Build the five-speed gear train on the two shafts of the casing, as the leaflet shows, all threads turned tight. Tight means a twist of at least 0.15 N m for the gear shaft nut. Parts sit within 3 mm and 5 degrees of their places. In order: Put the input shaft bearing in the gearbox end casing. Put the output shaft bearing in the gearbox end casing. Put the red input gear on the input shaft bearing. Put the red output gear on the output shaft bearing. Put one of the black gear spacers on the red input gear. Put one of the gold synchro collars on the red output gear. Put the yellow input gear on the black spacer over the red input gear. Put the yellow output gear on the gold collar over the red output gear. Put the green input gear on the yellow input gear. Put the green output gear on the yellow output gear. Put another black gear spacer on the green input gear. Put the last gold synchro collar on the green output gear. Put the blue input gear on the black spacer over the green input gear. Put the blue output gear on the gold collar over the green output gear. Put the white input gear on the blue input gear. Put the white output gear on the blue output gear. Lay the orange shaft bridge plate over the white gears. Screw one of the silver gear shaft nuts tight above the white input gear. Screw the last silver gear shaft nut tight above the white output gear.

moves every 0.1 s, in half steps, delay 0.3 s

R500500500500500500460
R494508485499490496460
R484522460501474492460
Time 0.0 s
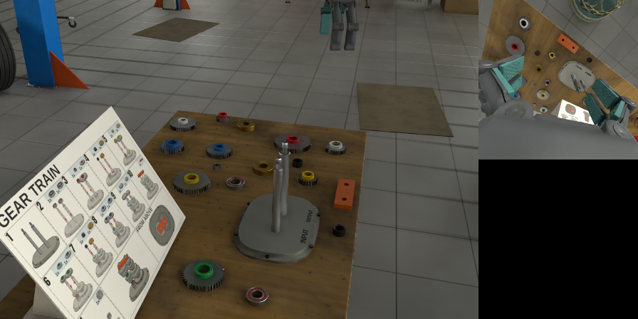C530 R553585524500600500503500400112e662490491

R471536438502458488500
R464544420504448483500e443512522
R463548412506442483500e435516528
R463548414508442485500e434522507
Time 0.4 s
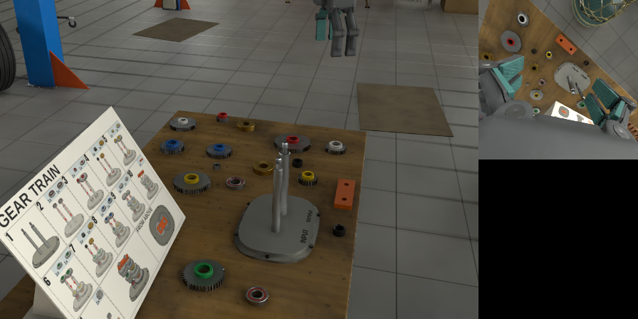C530 R550588519505600501515500401112e659490492

R463548414510442484461e430526508
R461548411510442486500e428530506
R459550415510442488500e432534492
R462550419512442488500e432536492
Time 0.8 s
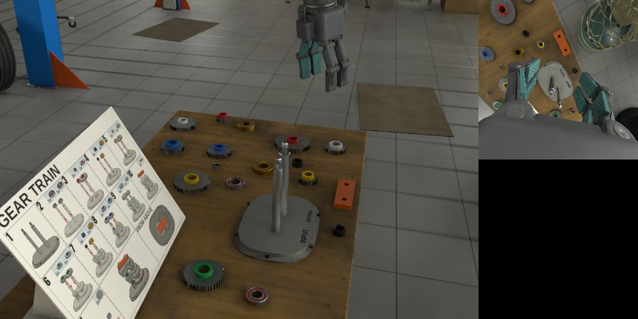C530 R542598501515598511556501417072e646494495

R463552414515442490500e435540485
R462554417515442494500e437542487
R462556421518442495500e436544491
R464556422518442497500e443544480
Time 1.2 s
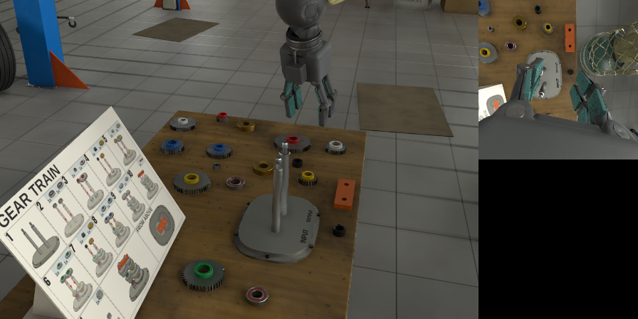C530 R533608482517595528586500448060e631501494

R464560422518442497500e448546473
R466562422518442499500e452548473
R465564424519440503500e452548479
R465566426517440506500e453550483
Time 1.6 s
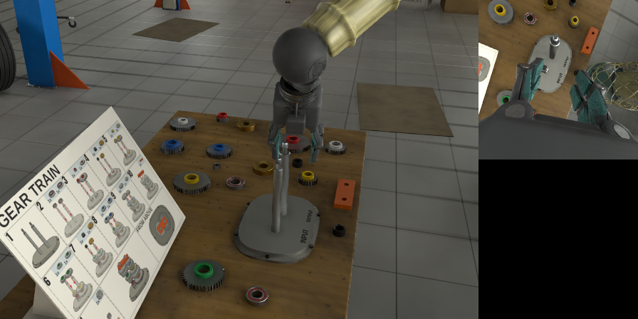C530 R525621465505589545599500490060e617511490

R465566428515442508500e459548482
R467570428516442510500e461550479
R467572428516440512500e458552486
R468574432514440512500e449556499
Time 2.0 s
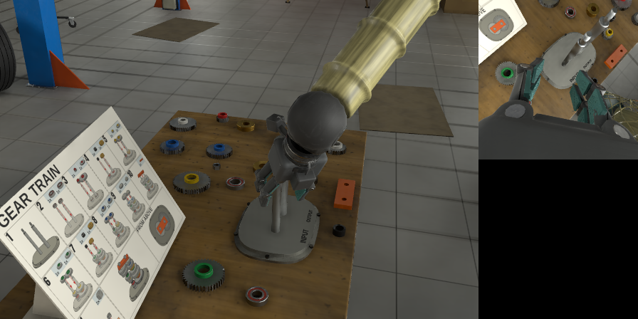C530 R517634449482582554594499533060e606522485

R471568440512446512500e456552500
R474560449510454513500e462548503
R485538466505468509500e473534508
R494516487e487514508
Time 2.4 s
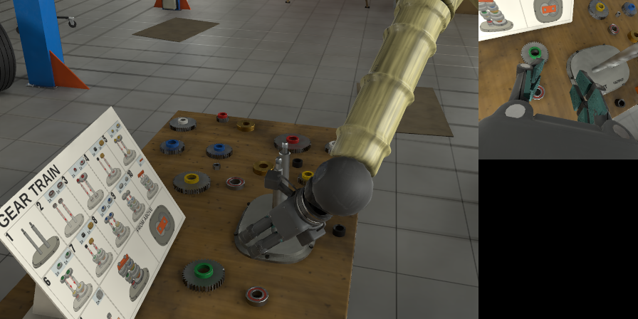C530 R510650433453574549571499570060e596534482

hold
R502500502
hold
hold
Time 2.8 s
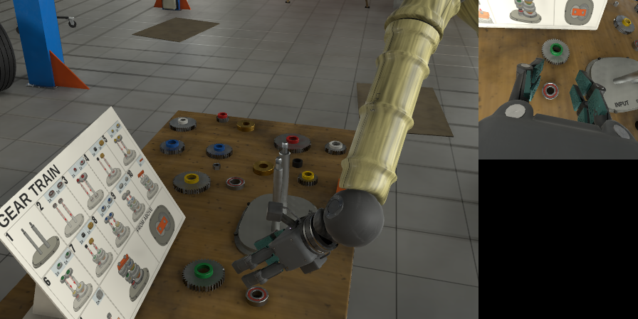C530 R507656427441570541557500582060e590541483

R500500502
R500500502
R500500502
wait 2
R500502500
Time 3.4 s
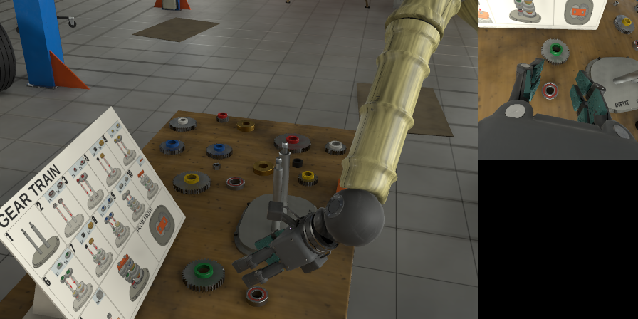C530 R507657427441570541557500582060e590541483

R498518498
R495536497
R495544495
R497540496e485528492
R500534500e475534510
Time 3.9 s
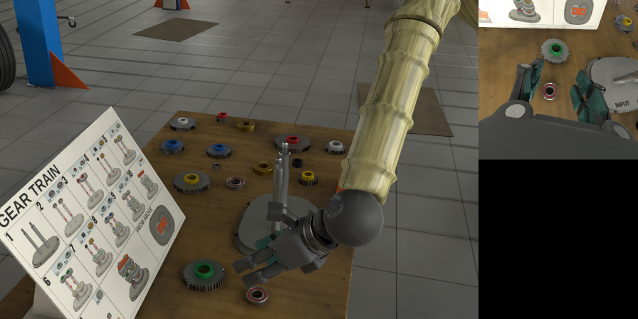C530 R507658427441570541558500582060e590542483

R498530500e471536522
R498520500e478526517
hold
hold
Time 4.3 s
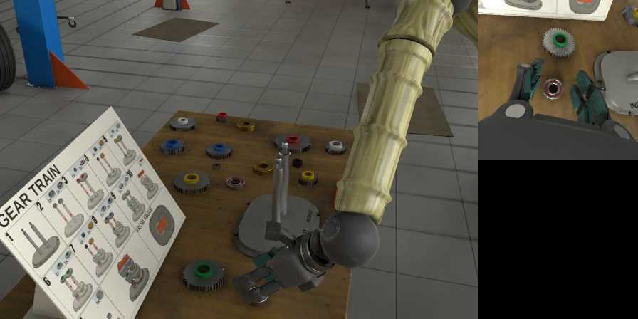C530 R506667426441570541558500582060e586548481

hold
hold
hold
hold
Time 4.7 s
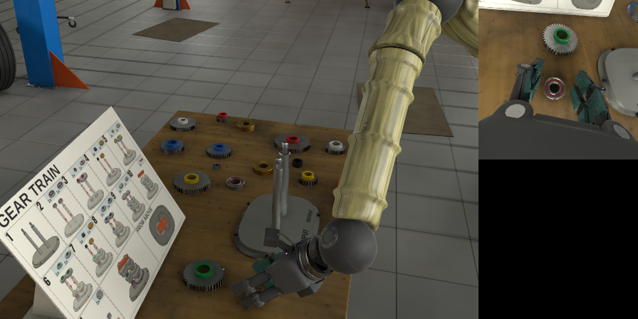C530 R506669426441570541557500582060e584552484

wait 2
R500500498500500500469
hold
R502498500
hold
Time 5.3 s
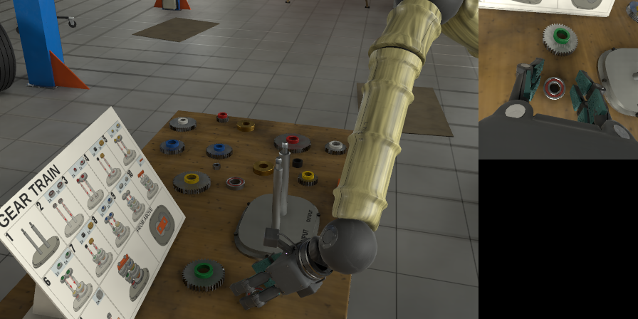C530 R506669426441570541557500582060e584552484

hold
R500500500
R500484500
R500452502
R510424513e520450529
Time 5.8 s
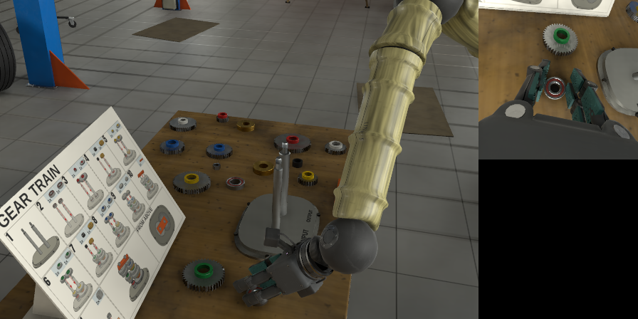C530 R506669426441570541557500582040e584551484

R525412531500496500500e528434551
R537414549500494500500e535422564
R545420560500494500500e540422569
R548422564500494500500e545424574
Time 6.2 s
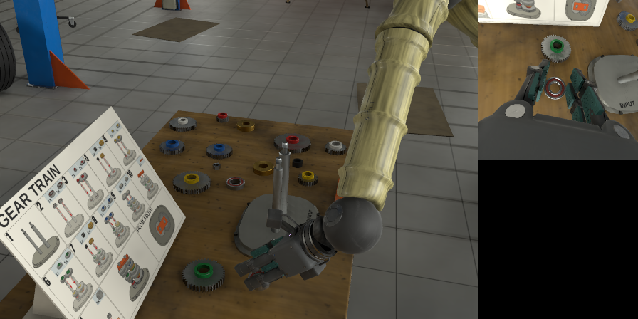C530 R508658428441570541557500582040e586545486

R548424566502494500500e547428576
R548424566502494500500e550432578
R550424566500494500500e554436581
R550424566500494498500e558442582
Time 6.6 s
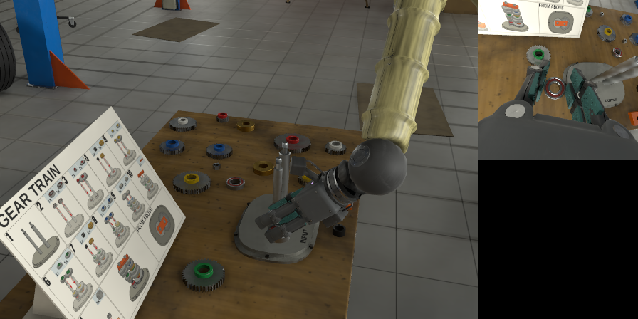C530 R517641441438569537552501585040e595529501

R550424566502496498500e561448584
R545430560502496500500
R538440551500496500500
R525458535
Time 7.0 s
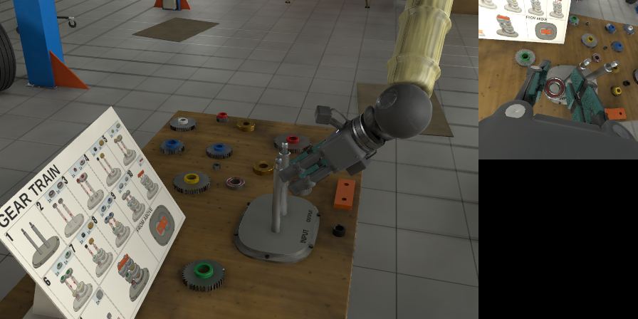C530 R528625455437569534548501588040e607515519

R510482517
R500498502502500500500
hold
hold
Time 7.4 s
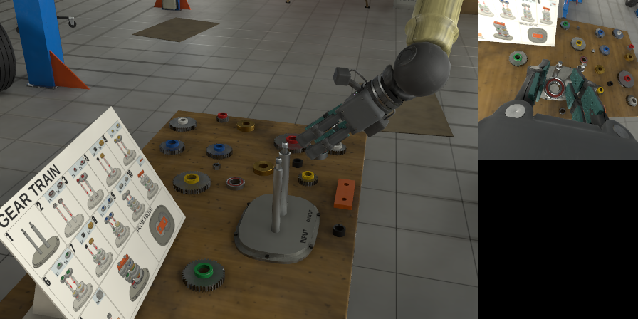C530 R535614464436570532546501589040e618506533

R482504513e488510512
R459510522e479518519
R443516528e475520520
R440514531e474520516
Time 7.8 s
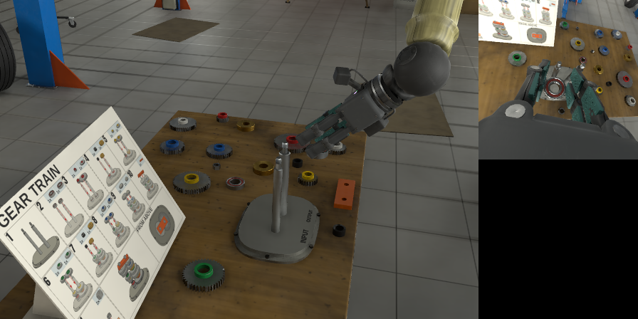C530 R535614464436569533546500589040e619506533

R447510528e478518515
R456510520
R475506512
hold
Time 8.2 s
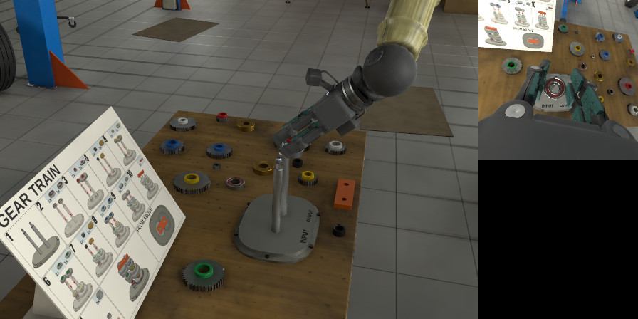C530 R523617471436570533546500589040e613510537

hold
hold
R498516502
R498532502
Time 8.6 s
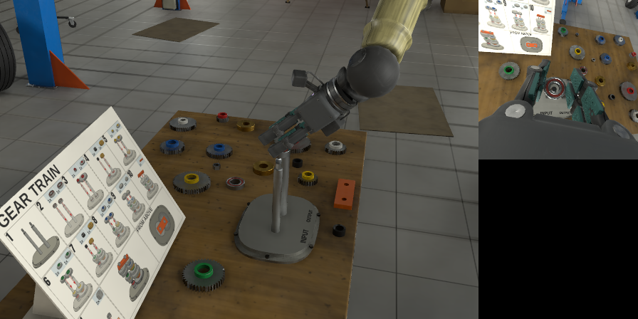C530 R518618473436569533546500589040e611513538

R500540502e481516495
R500538500
R500532500
R502526500
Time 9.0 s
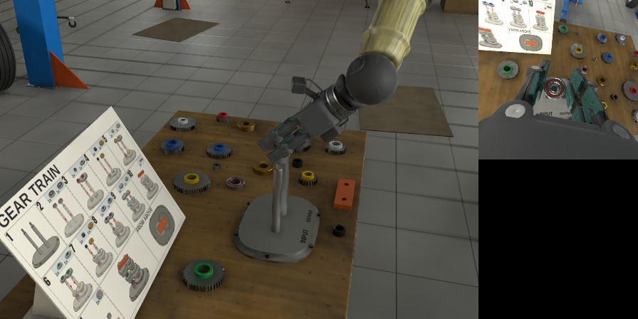C530 R518623473436569533546500589040e610513537

R502514500
hold
R500512500
hold
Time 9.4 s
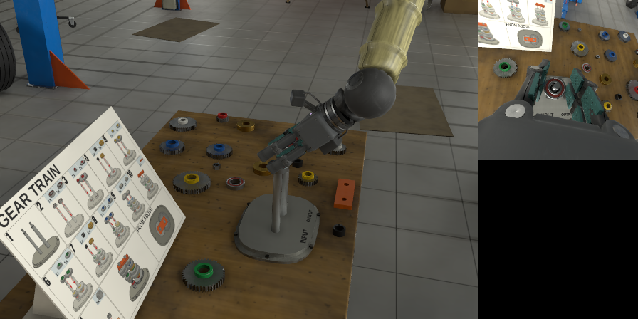C530 R518628473435569533546500589040e607516535

R500512500500496498500
R500514500500482498500
R500514500500468498500e501508548
R500514500500462498500e501512561
R498516500500460498500e503514562
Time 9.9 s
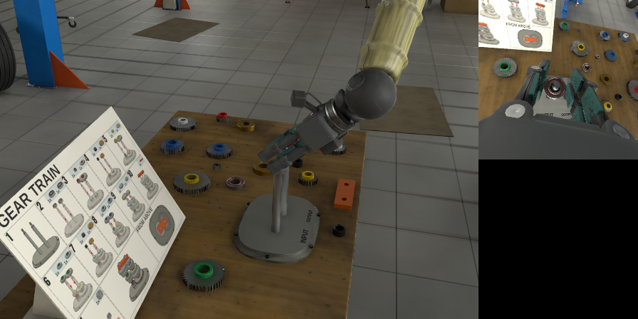C530 R518628473435569533545500589040e607516535

R498516500502460498500e503514562
R500516500502466498500
R500516500499492496500
R500518500499520496500
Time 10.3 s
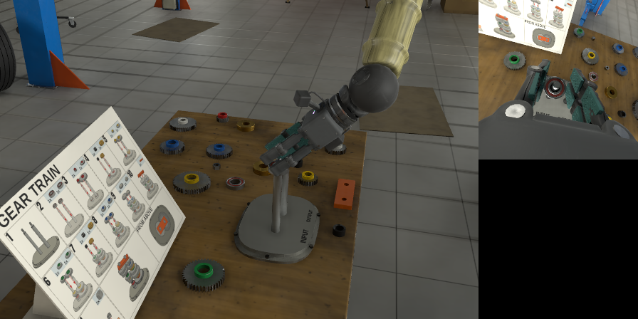C530 R518628473429569515521501598040e608517547

R500520500502536498500e481500440
R500520500502540498500e478502434
R500520502500540498500e479506438
R500518502498538498500
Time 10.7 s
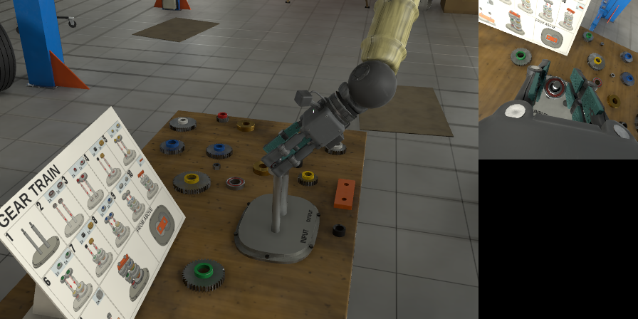C530 R518629473428569510514501599040e609517550

R500516500500524498500
R500514500500510498500
hold
hold
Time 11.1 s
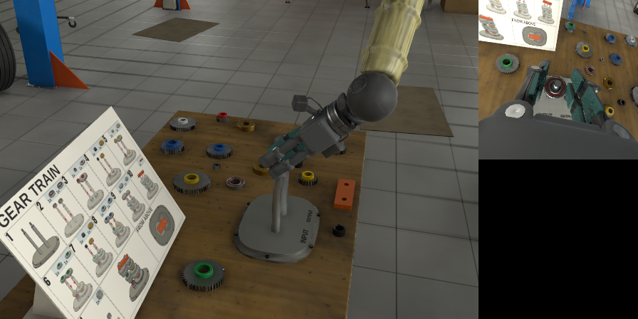C530 R518630473434569530542501591040e606517537

R500512500500500498510
R500512500500500498509
hold
R498502500
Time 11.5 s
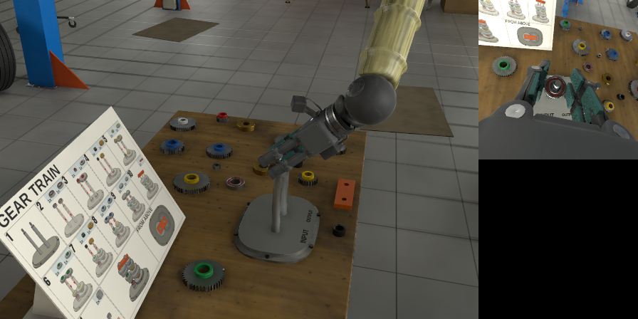C530 R518630473435569533545500589040e605517535

R500486500
R500466502
R500464502
R502478500e507496509
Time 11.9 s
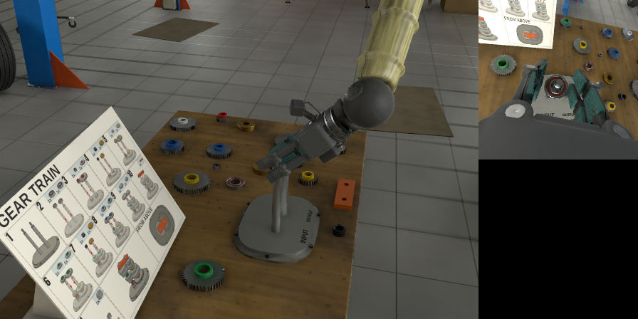C530 R518632473436569533545500589049e605518535

hold
hold
hold
R502500500500500500478
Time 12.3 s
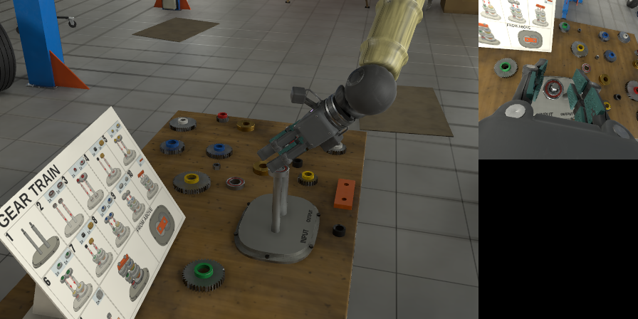C530 R518626474435569532545500589049e607515537

R500500500
hold
hold
hold
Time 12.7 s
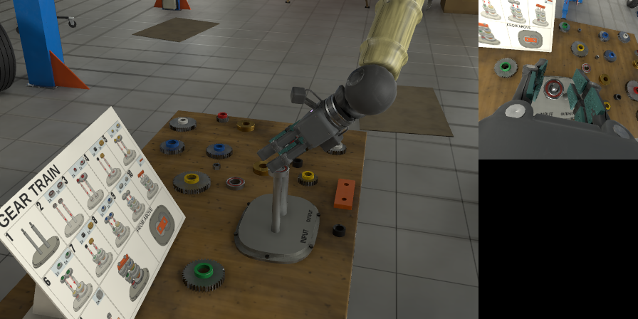C530 R518626473436569532545500589049e607516537

hold
hold
hold
R502502500
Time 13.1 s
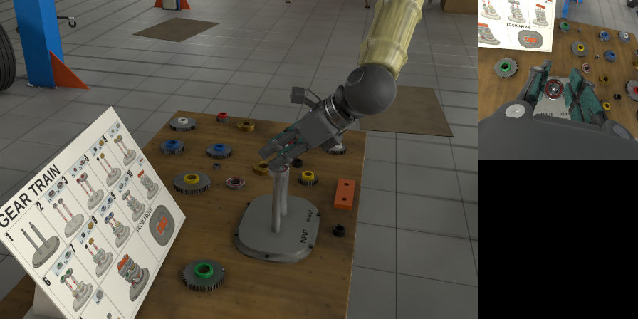C530 R518626474436569532545500589027e607516537

R502504500
R502510500
R500520498
R500526498
R500538498
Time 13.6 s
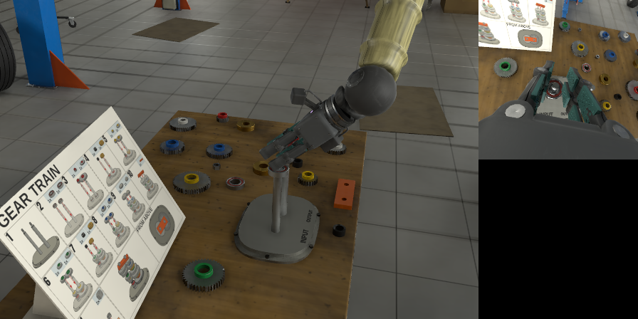C530 R518627474436569532545500589027e607516537

R498538500
R498528500
hold
hold
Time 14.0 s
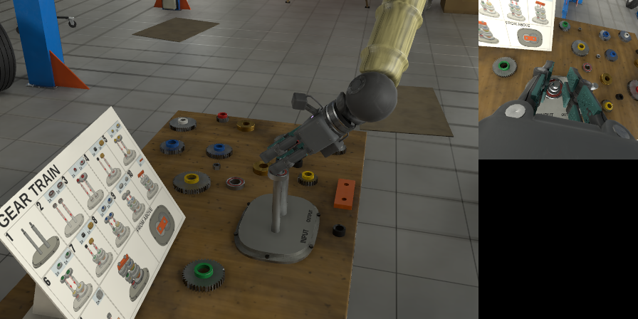C530 R518630474435568533545500589027e606516535

R498542500e477520497
R498568498e464530491
R498584498499500496500e459536484
R498586498e461538481
R498586498e459540482
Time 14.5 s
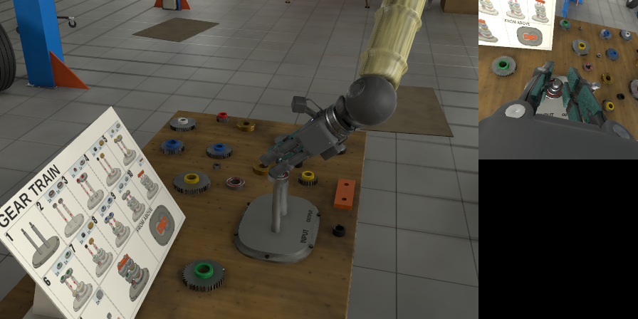C530 R518632474435568533545501589027e605518535

R498586498e459542482
R498586498e461544481
R498584498e461546483
R498576500e465542485
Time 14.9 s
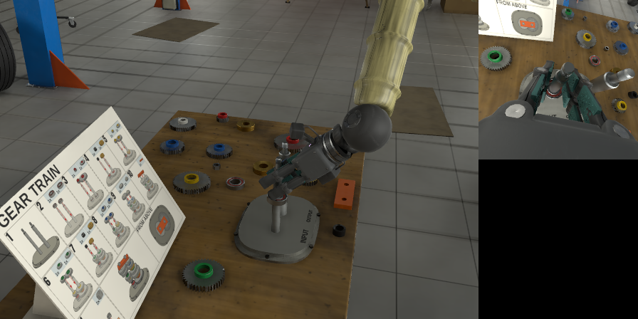C530 R518645473435569533546500589027e598524531

R498566500e470536488
R498556500e475532492
R498546500e479526495
R498534498e485520496
